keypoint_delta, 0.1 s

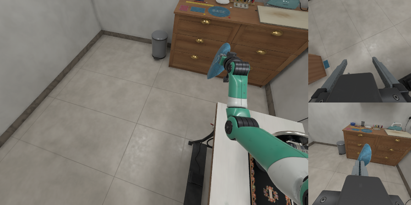R 381 489 607, 17 44 88, 98 0 -19, 3. L -155 893 -199, -37 88 30, 63 0 77, 80. Base. Camera 1511, 0 85 52, 100 0 0

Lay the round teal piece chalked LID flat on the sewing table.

R500500499495501502503501500 L500500499 B479553500
